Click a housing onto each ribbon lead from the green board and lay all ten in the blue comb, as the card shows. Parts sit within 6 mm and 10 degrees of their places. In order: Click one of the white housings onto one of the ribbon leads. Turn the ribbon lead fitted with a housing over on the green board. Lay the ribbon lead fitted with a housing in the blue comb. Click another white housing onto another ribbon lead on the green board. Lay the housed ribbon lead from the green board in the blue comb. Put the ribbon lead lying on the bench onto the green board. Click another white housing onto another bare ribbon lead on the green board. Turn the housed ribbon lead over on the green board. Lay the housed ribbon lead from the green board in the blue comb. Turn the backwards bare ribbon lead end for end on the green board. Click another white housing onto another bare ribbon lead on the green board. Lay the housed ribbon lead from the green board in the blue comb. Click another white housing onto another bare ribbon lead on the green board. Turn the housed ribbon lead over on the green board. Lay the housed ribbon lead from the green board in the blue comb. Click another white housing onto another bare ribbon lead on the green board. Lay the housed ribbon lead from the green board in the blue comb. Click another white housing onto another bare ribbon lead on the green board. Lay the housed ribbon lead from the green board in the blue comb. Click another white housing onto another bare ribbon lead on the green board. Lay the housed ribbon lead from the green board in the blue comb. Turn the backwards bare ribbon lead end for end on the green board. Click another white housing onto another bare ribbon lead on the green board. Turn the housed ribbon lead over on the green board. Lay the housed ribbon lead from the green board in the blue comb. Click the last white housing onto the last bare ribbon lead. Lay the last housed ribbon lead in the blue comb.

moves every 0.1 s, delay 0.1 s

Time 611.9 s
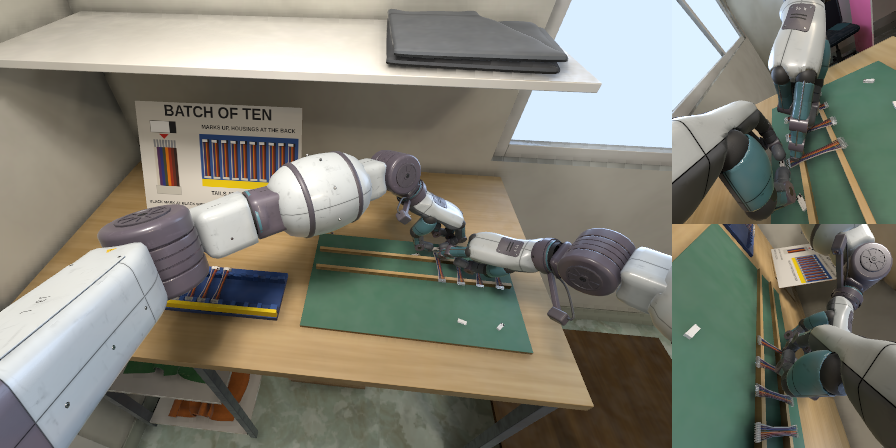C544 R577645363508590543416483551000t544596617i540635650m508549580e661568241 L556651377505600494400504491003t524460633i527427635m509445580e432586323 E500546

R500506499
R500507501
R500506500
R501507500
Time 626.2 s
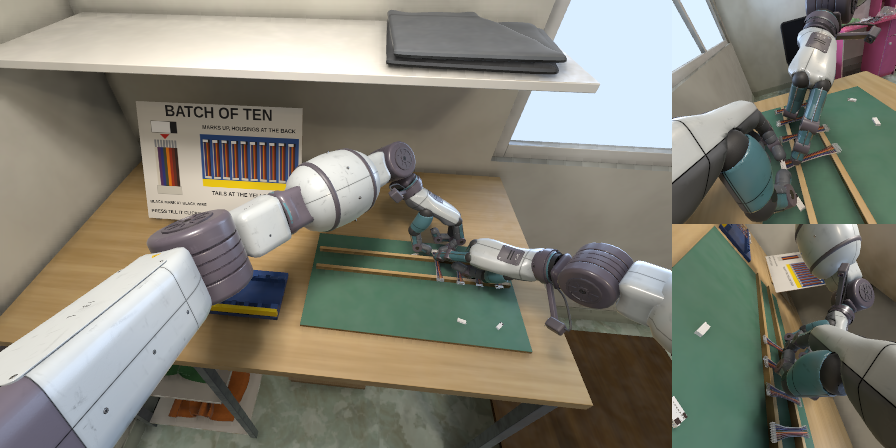C544 R576649364501588547417475550000t544596617i540637649m508549580e660570241 L556652376504594467400505502006t524463634i527428636m508446593e448588324 E500546

Ri505486505 Lt501494498i501504497m501501496
L500502503t501494498
Lt501493498i501506498m500500496
Ri505487504 L501502503m500500496
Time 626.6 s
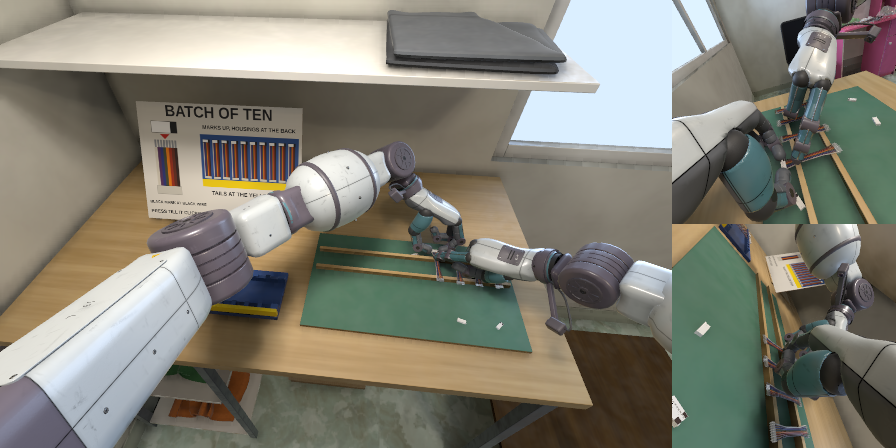C544 R576648364501588547417475550000t544596617i540637650m508549580e661569241 L556652377504594467400505502003t524461633i527428635m509447589e448588324 E500546

Lm500500496
Lm500500496
hold
Lt500497499i500503499m500500499
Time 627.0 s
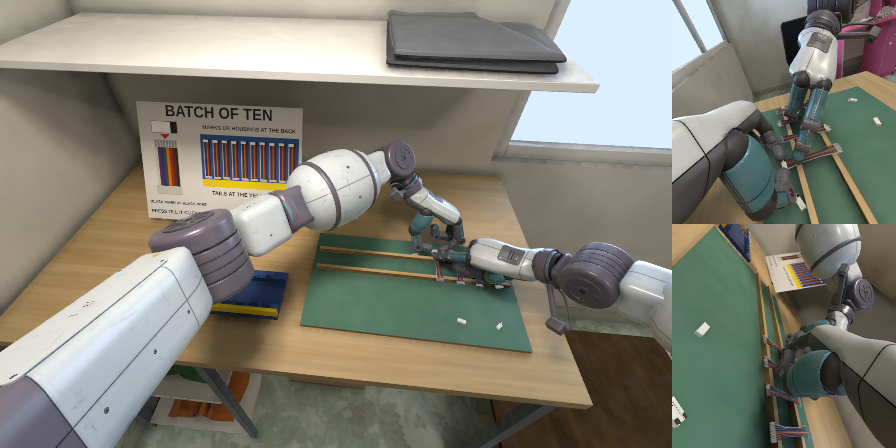C544 R576648364501588547417475550000t544596617i540636650m508549580e661570241 L556652377504594467400505502003t524461633i527429635m509446583e448588324 E500546

Lt500499500i500501500m500500502
Lt500501500i500499500
hold
Ri505487503 Lt500501499i500499499
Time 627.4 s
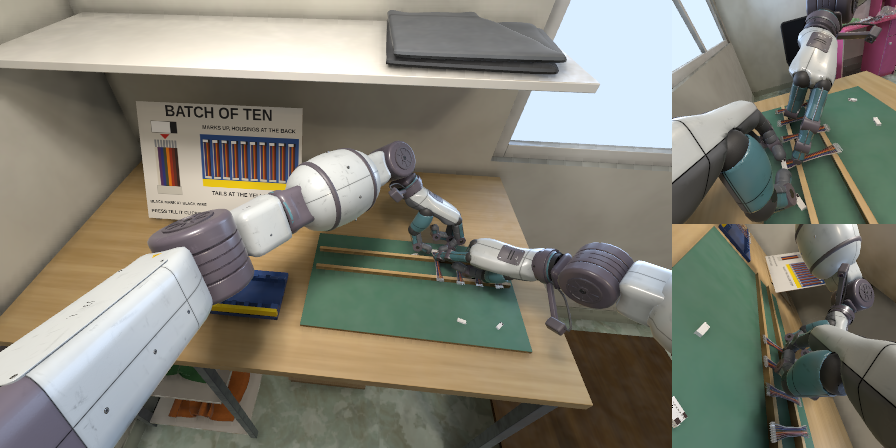C544 R576648364501588547417475550000t544596617i540637650m508549580e661569241 L556652377504594467400505502006t524463634i527428636m509446585e448588324 E500546

Li500499500
Lt500504500i499496500
Lt500504500i499496500
Ri505486504 Lt500503500m500500501
